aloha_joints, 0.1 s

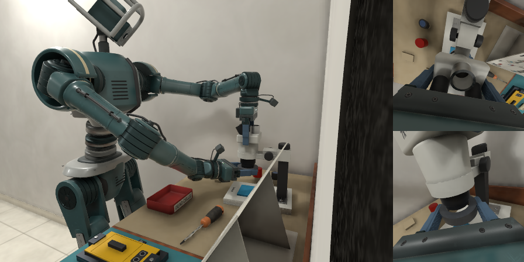R joints 62 9 -113 77 -46 -49 -53, 549 106 113, 81 58 -10, 58 -81 0, 73. L joints 79 21 -74 74 77 -99 47, 547 104 229, 0 0 -100, -6 -100 0, 96. Torso joints 492. Base. Camera 630 -758 418, -31 93 -18, 95 31 -2
[1.383, 0.365, -1.288, 1.287, 1.343, -1.722, 0.818, 0.87, 1.087, 0.162, -1.979, 1.344, -0.802, -0.855, -0.926, 0.66, 0.492, 0.000, 0.000, 0.000]

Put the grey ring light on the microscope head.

[1.384, 0.364, -1.289, 1.285, 1.343, -1.723, 0.818, 0.78, 1.095, 0.167, -1.977, 1.359, -0.791, -0.856, -0.937, 0.62, 0.492, 0.000, 0.000, 0.000]
